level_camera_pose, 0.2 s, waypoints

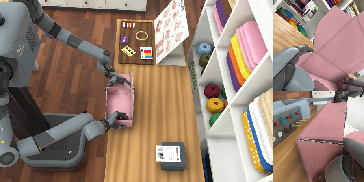R -11 1144 542, 76 65 -1, 1 1 100, 5, tips 14 35 123, 24 57 123, 6 58 124, -14 58 121. L -43 1129 737, 0 10 -99, -100 1 1, 96, tips 17 35 107, 31 -127 109, 6 -127 111, -20 -124 110. Base. Camera 1991, 4 83 55, 100 -5 0
R497786385576565499501501600005t500500500i500500500m500500500r500500500 L489782434500510401400501501096t500500500i500500500m500500500r500500500 B500500500

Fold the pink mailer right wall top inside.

R498787386577564501499500600007i500501500m500501500r500503500 L489785435499502400400502501096t500497502i500503502m500501500r500501501
